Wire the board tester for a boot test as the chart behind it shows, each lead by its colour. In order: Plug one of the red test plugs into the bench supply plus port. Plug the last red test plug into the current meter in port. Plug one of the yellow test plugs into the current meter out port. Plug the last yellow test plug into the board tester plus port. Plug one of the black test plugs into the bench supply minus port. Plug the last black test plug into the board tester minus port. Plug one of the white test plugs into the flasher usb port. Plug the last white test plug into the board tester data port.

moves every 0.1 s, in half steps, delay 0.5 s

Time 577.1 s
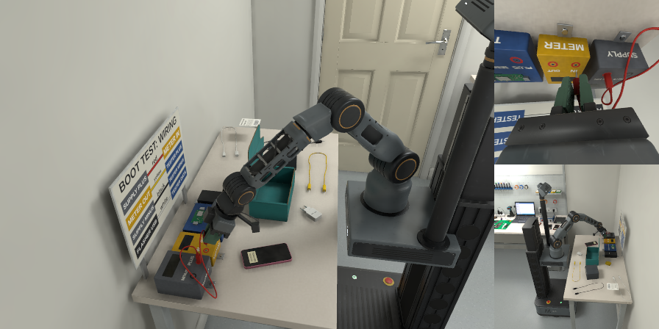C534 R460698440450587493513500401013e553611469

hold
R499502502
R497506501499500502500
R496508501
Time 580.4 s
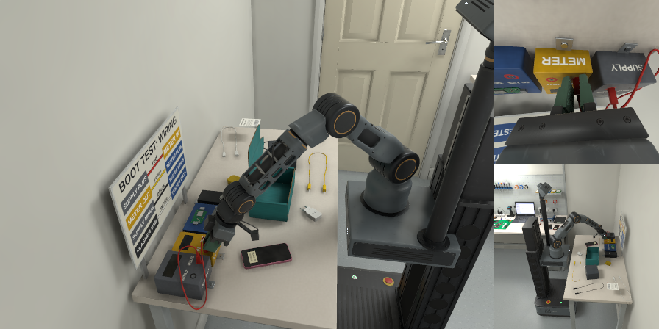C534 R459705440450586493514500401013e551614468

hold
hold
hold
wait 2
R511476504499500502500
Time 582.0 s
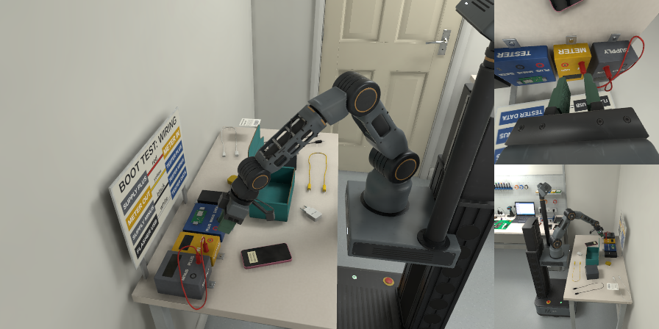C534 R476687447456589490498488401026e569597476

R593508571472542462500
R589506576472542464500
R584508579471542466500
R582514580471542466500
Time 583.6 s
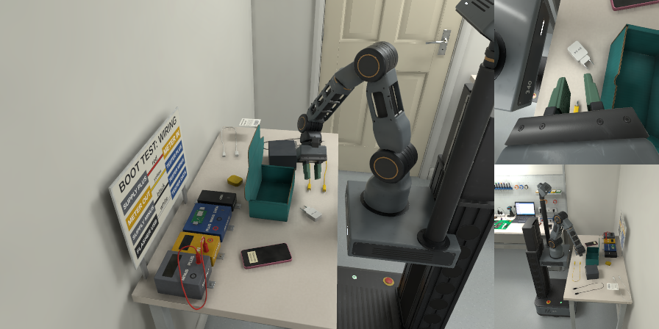C534 R551697511494567426401489498026e585594514

R502506501499500497500
hold
R500500500
R500504500
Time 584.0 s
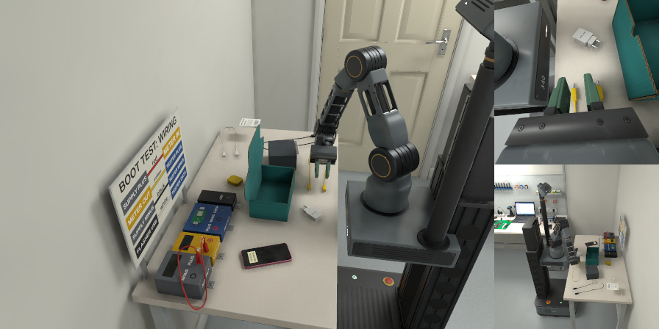C534 R559705520484551416402498518026e584603531

R508516500
R515528498498500499500
R513530500
R504526501
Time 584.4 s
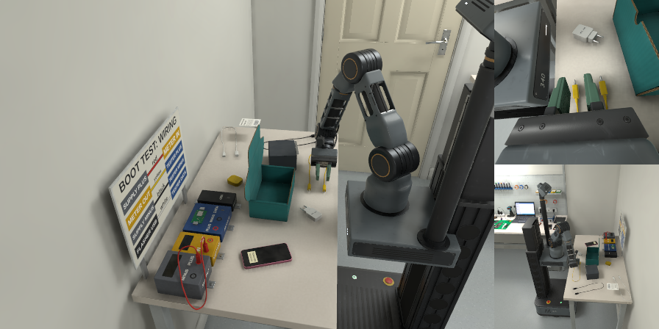C534 R559707520484550415402500519026e583604531

R500518500
R500514500
hold
hold
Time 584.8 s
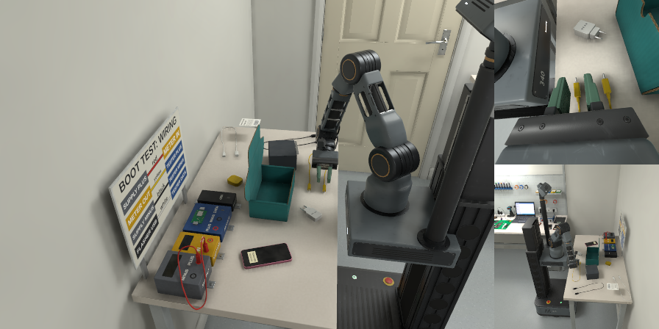C534 R561711520484550415402500519026e582607535

R500500500500500500474
hold
hold
hold
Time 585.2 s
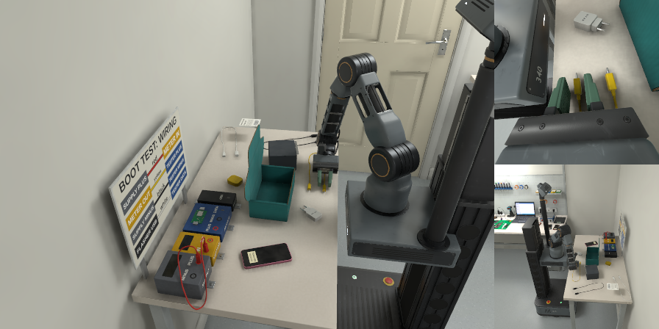C534 R561714520484550415402500519026e581609538

hold
hold
hold
hold
R496470501509498505500
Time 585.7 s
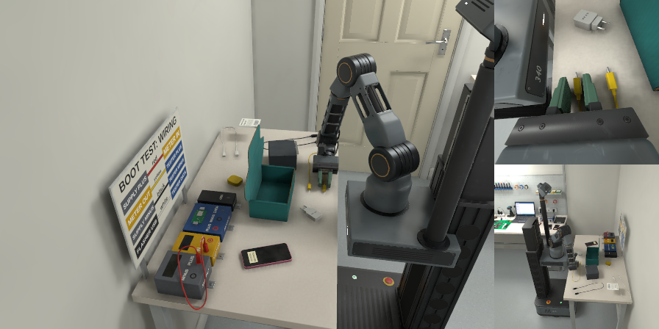C534 R561715520484550415402500519014e581609538

R492436504520496509500
R491400503527492513500
R490376505529488513500
R487364507534486513500
R485362508536486513500
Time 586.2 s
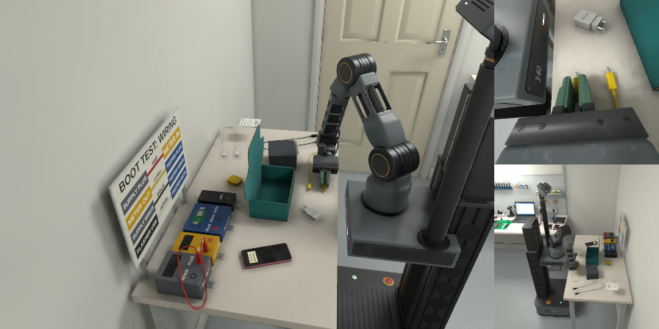C534 R561715520484550415402500519011e581609538

R484360510536486513500
R486360510536486511500
R485360508534486511500
R484358510533486508500
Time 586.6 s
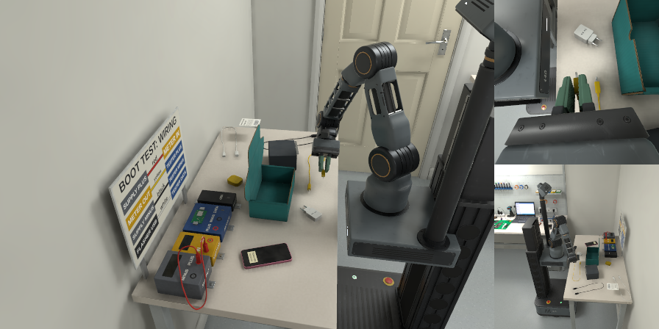C534 R559691522484566427401487510011e595590507

R484358510532490506500
R485358508530492505500
R484360505530492505500
R482358503531494508500
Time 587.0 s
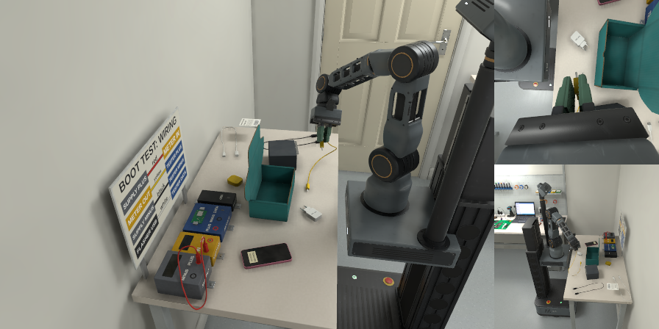C534 R555660524484583446403477495011e609588484

R481358494532494510500
R481362481532490512500
R478374455529482515500
R475390425525472514500
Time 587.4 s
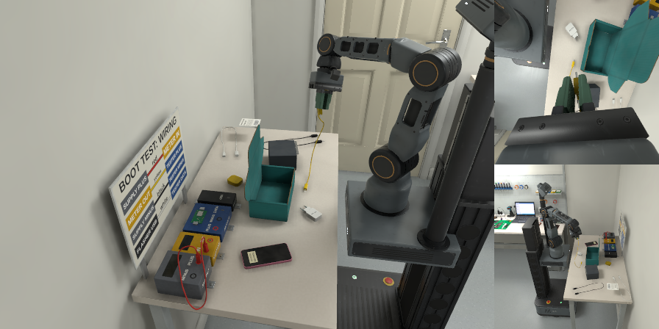C534 R552630526483593466405476482011e615589477

R477418394519460512500
R479448374514450509500
R484474363509442505500
R489492356508438502500
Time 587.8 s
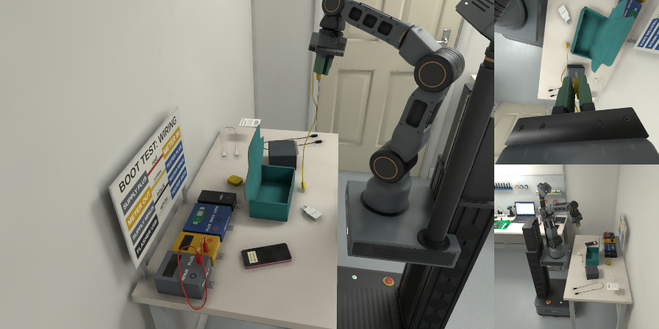C534 R548599523477597488408474469011e617589479

R491506355506438502500
R493516355506436502500
R495528356506438500500
R494540358506444500500
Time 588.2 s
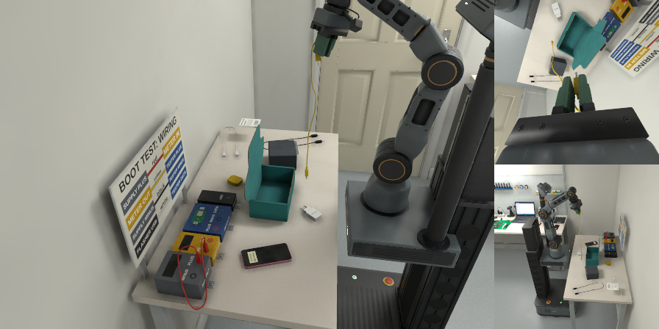C534 R544584499472596494425474439011e622589485

R491554363508450500500
R486568370508454500500
R478584382508462500500
R469600398510470501500
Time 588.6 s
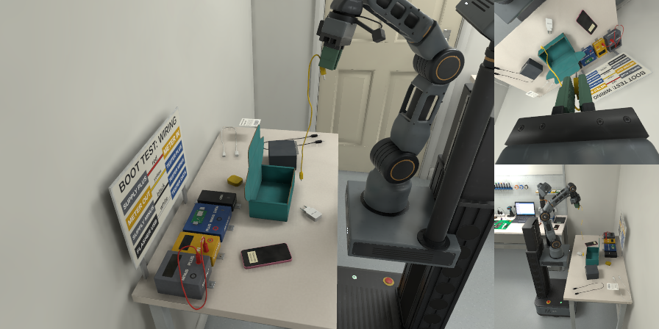C534 R542585468475596487461478411011e619589494

R456612419512476502500
R442620438510484503500
R427622460509490505500
R416620480506494508500
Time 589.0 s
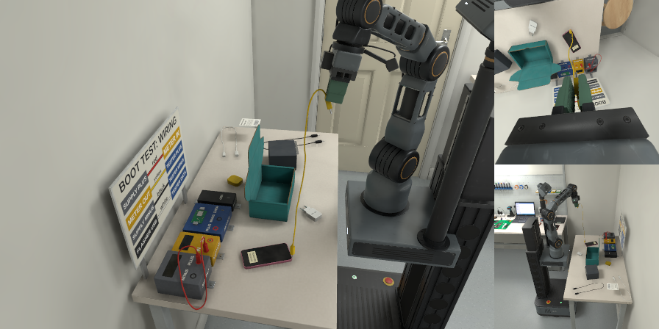C534 R541598439480597486495484401011e610588492

R406616500505498510500
R397610514503500511500
R394604525500500515500
R389602534499500516500
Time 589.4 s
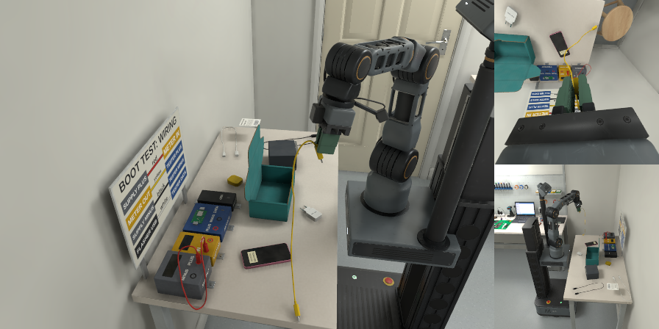C534 R531622423480597491510493401011e601588484

R390596543501502517500
R390590549500502519500
R390588556498502518500
R393590561498502518500
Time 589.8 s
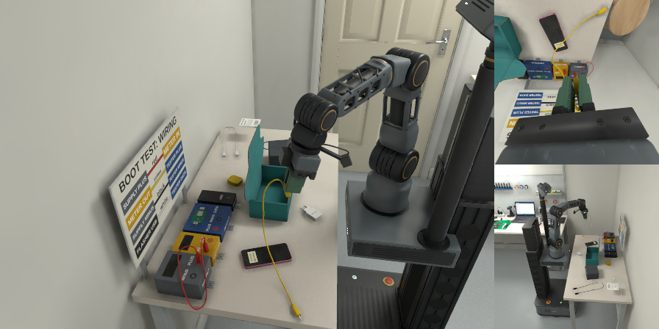C534 R511645424473596493512496401011e591589478

R399596562501500517500
R410600560502500515500
R431598547501498511500
R451592535503498505500
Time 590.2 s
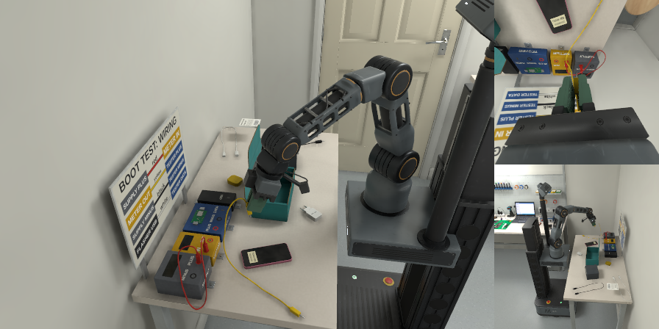C534 R487665433461592493512497401011e577594474

R472574523
R485556514503500499500
R496532507
R499512502
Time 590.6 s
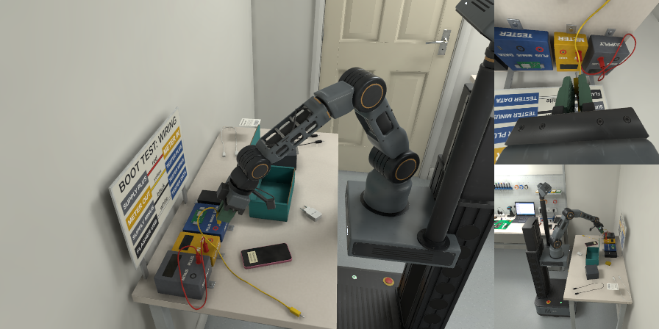C534 R467685446451587493512499401011e562602474

hold
R500500500
hold
R500502500
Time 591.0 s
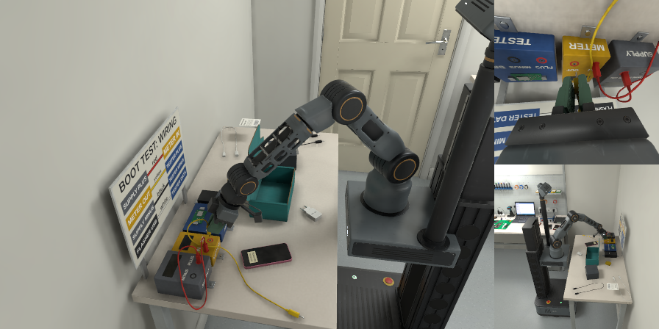C534 R462699450450587494513500401011e555608473

R502506501
R502508501
R500508500
R500506500
R500508500
R500512500
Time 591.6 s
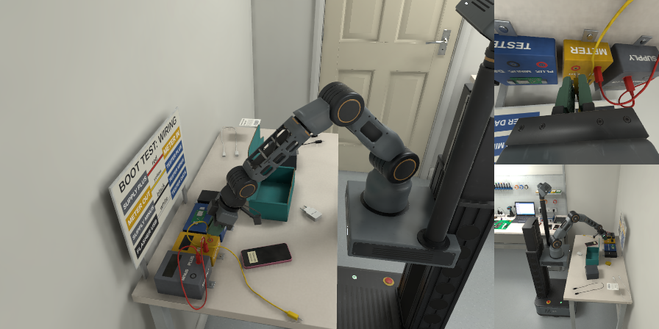C534 R462699450450587494513501401011e554608473

R500516500
R500518500
R500520500
R502524501
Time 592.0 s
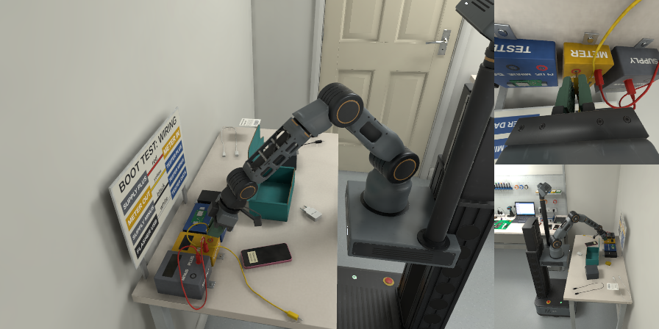C534 R462701450450587494513501401011e554609473

R502530501
R504532501
R506536502
R506538502
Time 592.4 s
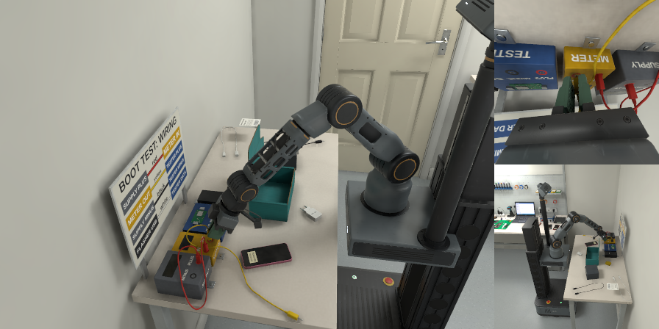C534 R462703450450586494513500401011e553610473

R506538502
R504530501
R502516501
R502506501
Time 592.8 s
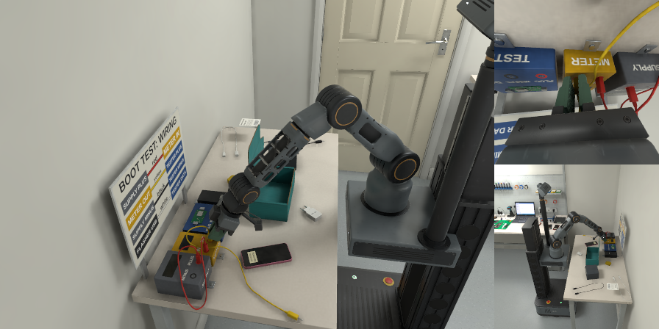C534 R462705450448585493513500401011e552610472

R500498500
R500496500
hold
R500496500
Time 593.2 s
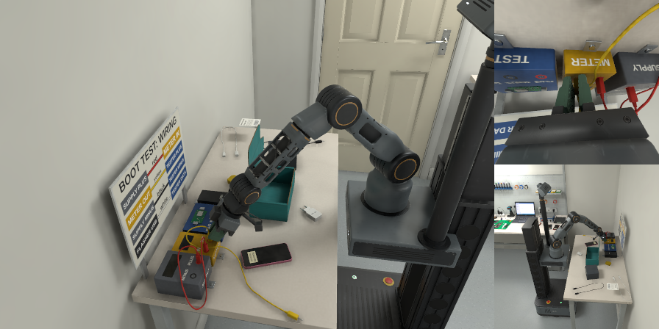C534 R462705450447585493513500401011e552610472

hold
R500496500498500499515
hold
hold
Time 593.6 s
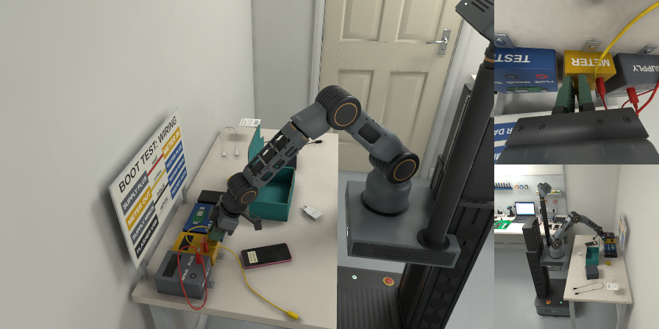C534 R462705450451587494513501401011e552610473

hold
hold
hold
R516470503
R530438505
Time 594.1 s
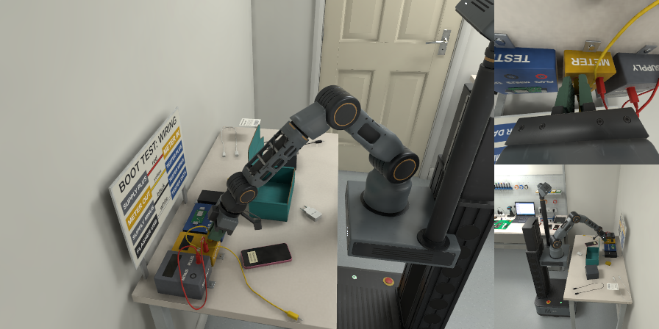C534 R462704450451587493513500401020e552610473

R542410505
R544408506
R530440503
R510480501
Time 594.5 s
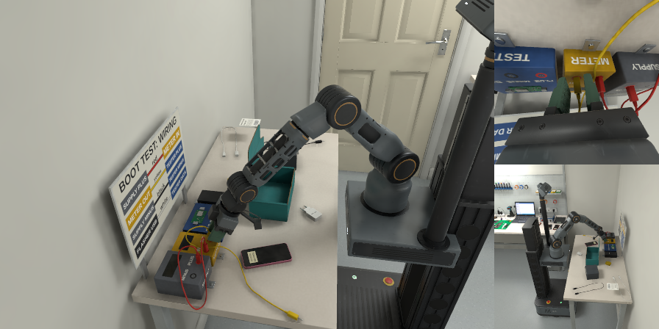C534 R463702450451587493513500401026e554608473

hold
hold
R502498501
R500492500e500492500
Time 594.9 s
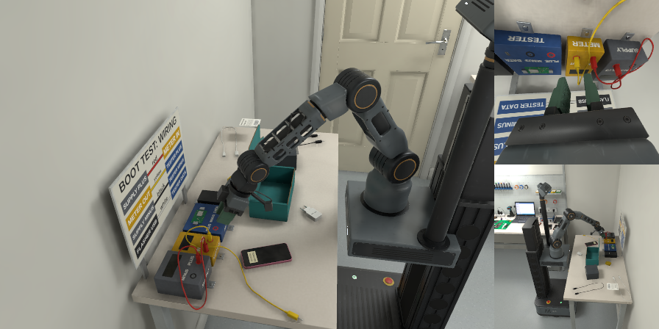C534 R471685451450587493513500401026e566599476

R500480500e500480500
R500464500e500466500
R500454500e502458501
R500448500e504456501
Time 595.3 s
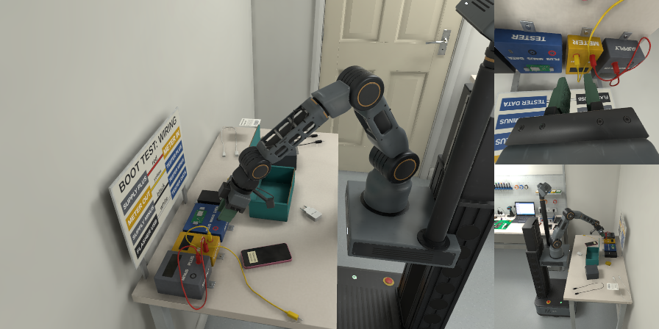C534 R471685451451587493513500401026e567599476

R500454500e502458501
R500460500e500460500
R500462500e498460499
R500460500e500458500
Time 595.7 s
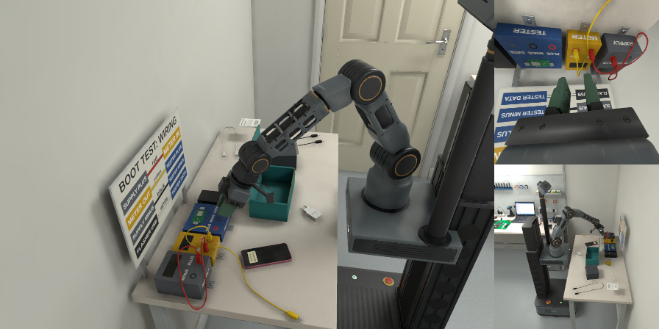C534 R471677451451587493513500401026e567592476

R499458502e500458500
R499460502e500460500
R500460500e500460500
R500462500e498460499
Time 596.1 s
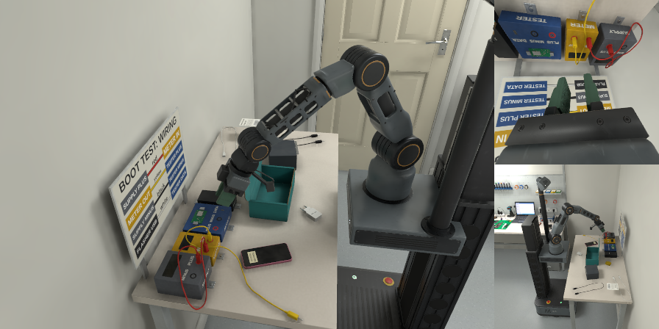C534 R471668451451587493513500401026e567583477

R500470500e494462498
R500486500e494476498
hold
hold
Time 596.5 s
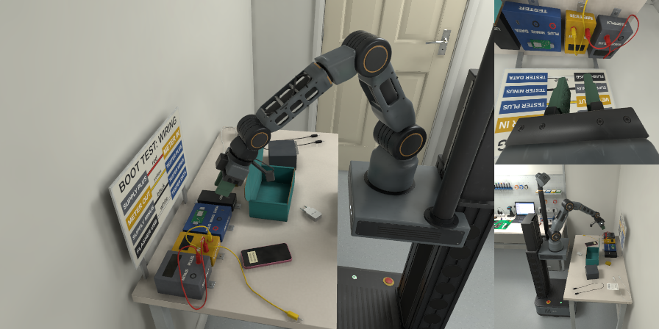C534 R471659451451587493513500401026e567574477

hold
hold
R516514484499502489500
R532532464498506479500
